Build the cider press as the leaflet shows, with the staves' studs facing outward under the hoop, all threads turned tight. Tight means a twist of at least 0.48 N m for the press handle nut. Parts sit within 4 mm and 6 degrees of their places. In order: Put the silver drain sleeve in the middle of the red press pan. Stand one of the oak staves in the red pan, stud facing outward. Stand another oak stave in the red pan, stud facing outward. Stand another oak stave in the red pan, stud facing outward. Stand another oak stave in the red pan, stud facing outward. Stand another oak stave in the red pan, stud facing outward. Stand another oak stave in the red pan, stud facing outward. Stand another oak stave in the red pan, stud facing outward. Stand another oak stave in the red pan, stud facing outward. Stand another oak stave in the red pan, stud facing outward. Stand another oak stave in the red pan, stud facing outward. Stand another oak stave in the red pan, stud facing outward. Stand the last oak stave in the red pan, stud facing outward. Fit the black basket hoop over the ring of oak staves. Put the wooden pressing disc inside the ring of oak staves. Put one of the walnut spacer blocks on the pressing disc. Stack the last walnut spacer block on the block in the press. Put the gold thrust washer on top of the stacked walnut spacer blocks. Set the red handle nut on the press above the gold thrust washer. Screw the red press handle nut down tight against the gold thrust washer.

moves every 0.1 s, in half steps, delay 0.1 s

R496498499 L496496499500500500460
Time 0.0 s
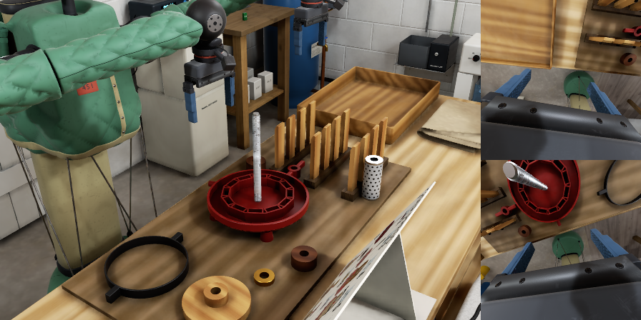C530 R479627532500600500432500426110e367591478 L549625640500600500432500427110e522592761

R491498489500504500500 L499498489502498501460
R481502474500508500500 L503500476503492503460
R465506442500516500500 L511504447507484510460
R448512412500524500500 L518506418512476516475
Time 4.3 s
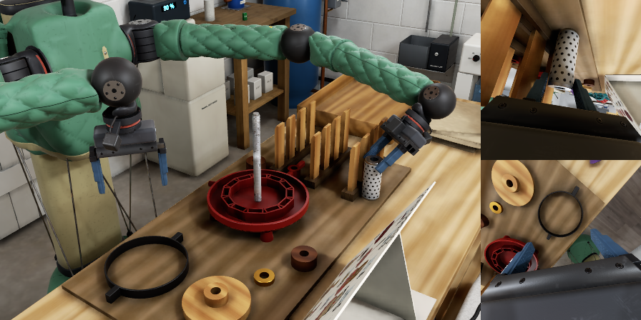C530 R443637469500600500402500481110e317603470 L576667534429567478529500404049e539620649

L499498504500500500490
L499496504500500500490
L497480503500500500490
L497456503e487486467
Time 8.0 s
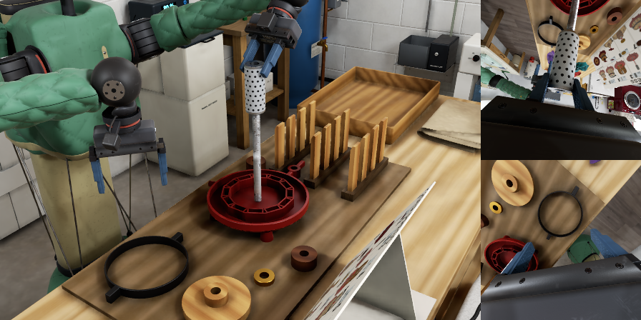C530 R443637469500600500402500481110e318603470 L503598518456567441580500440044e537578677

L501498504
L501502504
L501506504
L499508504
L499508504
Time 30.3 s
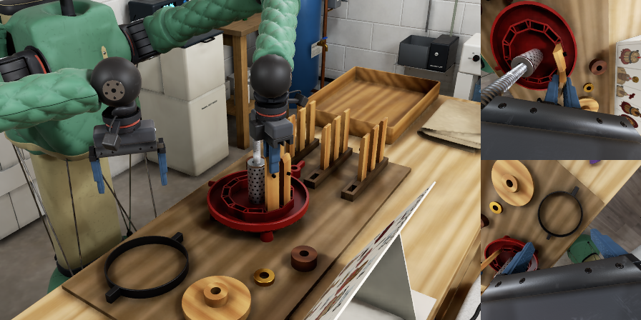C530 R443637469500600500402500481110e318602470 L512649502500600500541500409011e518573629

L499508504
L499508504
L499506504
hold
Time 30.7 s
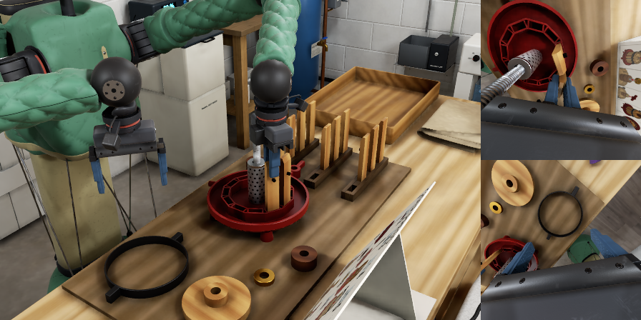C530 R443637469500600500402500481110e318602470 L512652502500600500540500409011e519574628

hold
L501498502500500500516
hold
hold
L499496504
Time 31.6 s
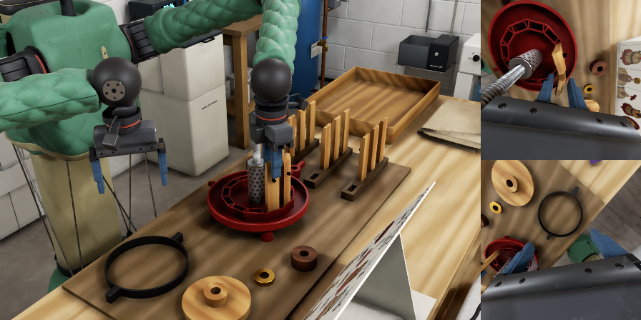C530 R443637469500600500402500481110e318602470 L513650502500600500541500409027e518573629

L510432517500518500500e498496501
L520458533500538500500e513508514
L531486553500558500503e528524531
L538498569500576500500e539532547
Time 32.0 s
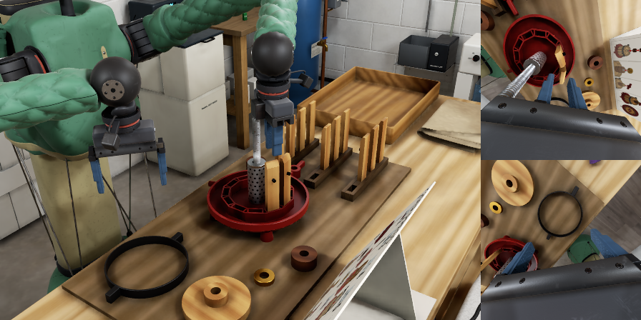C530 R443637469500600500402500481110e318602470 L514637505500600500528499404027e518569633

L536504577500586500500e543536554
L531504580502590501500e542538556
L523504579502590501500e536536554
L520506581502592501500e534536556
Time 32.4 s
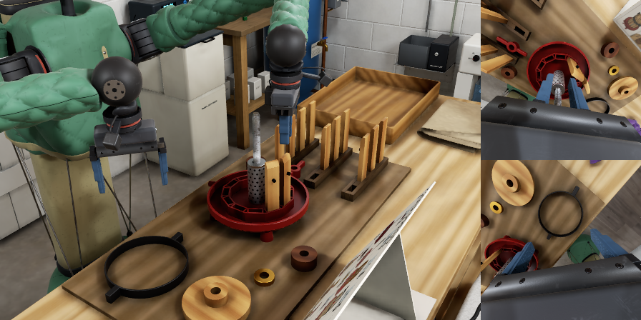C530 R443637469500600500402500481110e318603470 L523638522500600500461500408030e529575652

L515504579500590500500e531536557
L512506582500592500500e531536559
L505506583502588501500e526534560
L501506584502590501500e525534559
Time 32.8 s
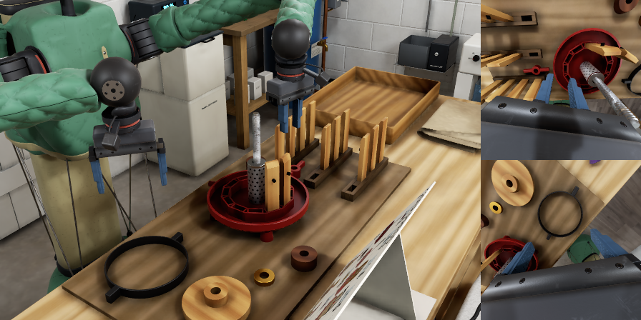C530 R443637469500600500402500481110e318602470 L526640538500600499413500451030e536580668

L495506584502592501500e521534558
L491504583500590500500e518532559
L484506583500588500500e516532561
L482506578502584501500e513530556
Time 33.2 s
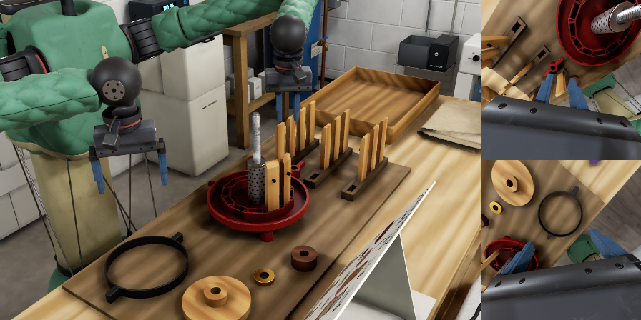C530 R443637469500600500402500481110e318603470 L525642554500600500400500508030e539584680

L481514567502572501500e511532547
L487526546502548501500e509530526
L491534524500526500500e508526509
L497532512
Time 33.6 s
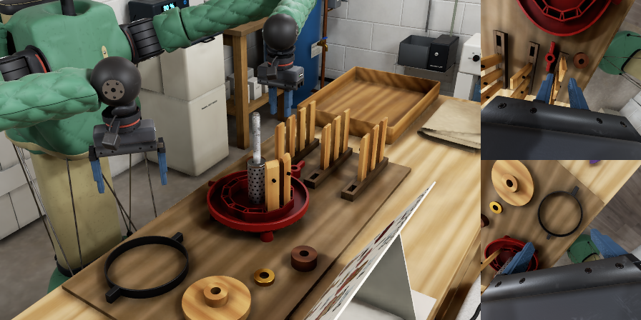C530 R443637469500600500402500481110e318603470 L521645567500600500416500555030e541589692

L496520505
hold
L499498502500500500500
hold
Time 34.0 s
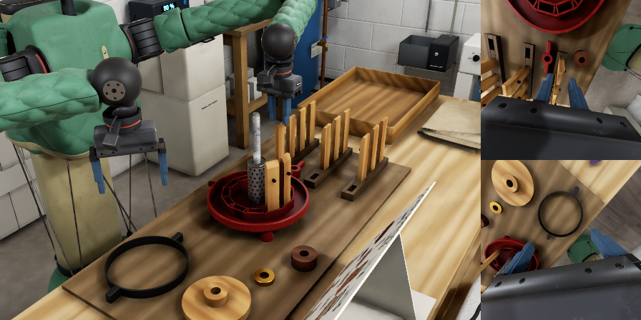C530 R443637469500600500402500481110e318603470 L521650568500600500419500559030e542592693

hold
L499508502
L499520502
L501532504
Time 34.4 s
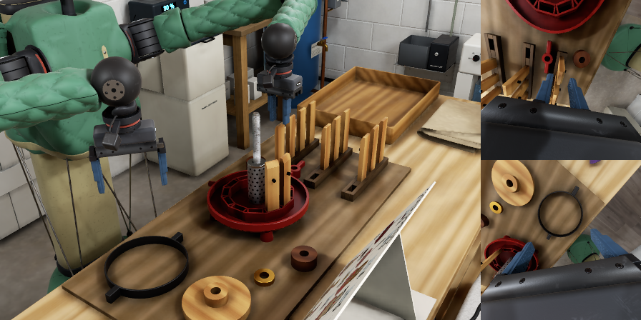C530 R443637469500600500402500481110e318603470 L521651568500600500419500559030e542592693

L501538504
L501536504
L499526502500500500470e504516487
L499512502e501506488
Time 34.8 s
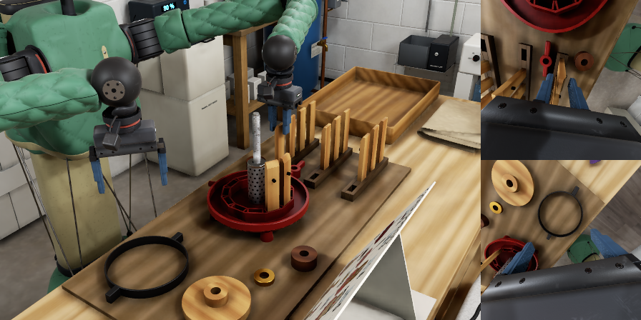C530 R443637469500600500402500481110e318603470 L521659568500600500419500559030e543596693

hold
hold
hold
hold
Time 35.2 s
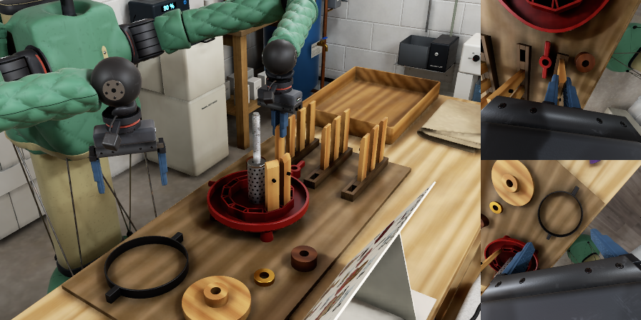C530 R443637469500600500402500481110e318603470 L521661568500600500419500559011e543596693

L499494504
L499478504
L496458501
L484436497500492500500
L467424491499484502500e491466474
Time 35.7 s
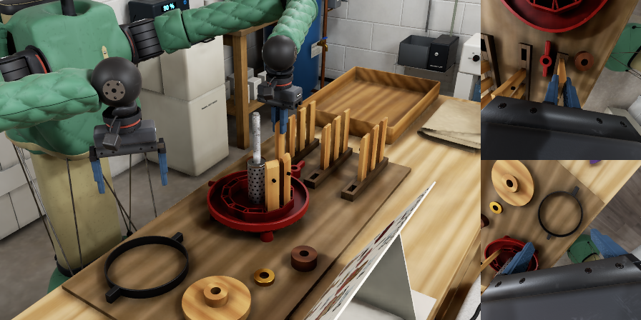C530 R443637469500600500402500481110e318603470 L521655568500600500419500558011e542593693

L436436477500466500500e489460453
L407456463500448500500e486460432
L394474449500434500500e482458411
L398478441500428500500e477458406
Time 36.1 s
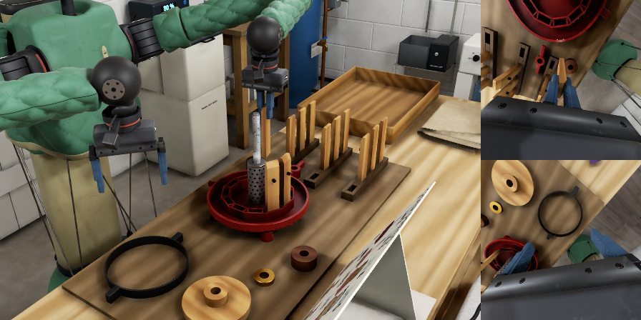C530 R443637469500600500402500481110e318603470 L506644562500600500405500532011e539583682

L414480438499428502500e475462407
L430482434498428501500e472466409
L447482431498426499500e470468410
L461480426498426499500e467472411
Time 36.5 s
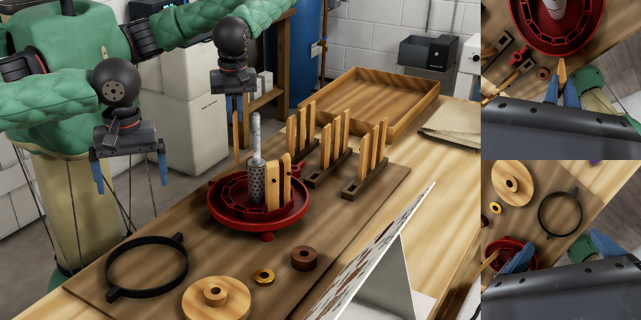C530 R443637469500600500402500481110e318603470 L490641550500600500401500487011e534576668

L479480421499426502500e465476413
L497482418498428499500
L513480412498426499500
L527480408498428499500e462492414
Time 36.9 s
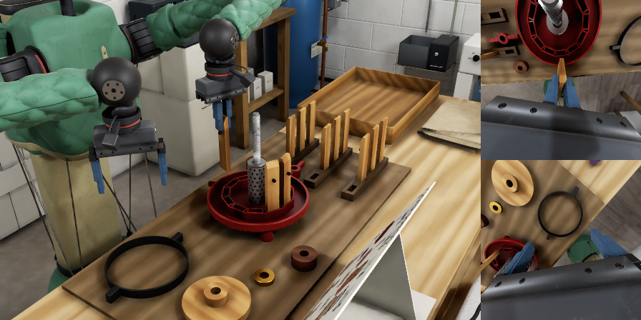C530 R443637469500600500402500481110e318603470 L485637530500600500426500433011e525568648

L545482403498428499500e460496414
L558482400498428499500e460504409
L563494412498436499500e466518415
L557510431499452498500e474528426
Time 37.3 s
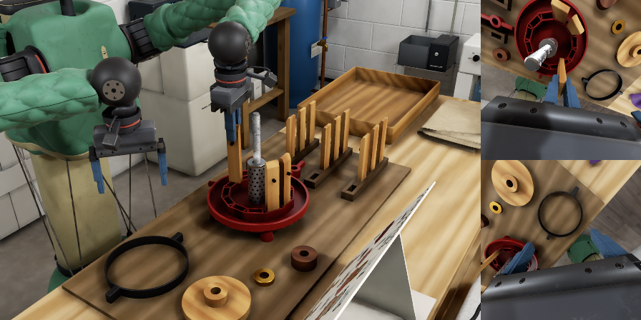C530 R443637469500600500402500481110e318602470 L495634509499600500470500405011e517566633

L541532458499470498500e485536444
L523546479498484499500e497540460
L510544495e502536471
L504530501498498499500
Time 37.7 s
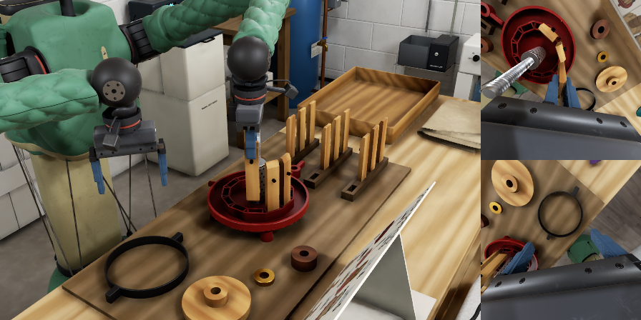C530 R443637469500600500402500481110e318602470 L502642500500600500489500401011e516571627

L501512504
hold
hold
hold
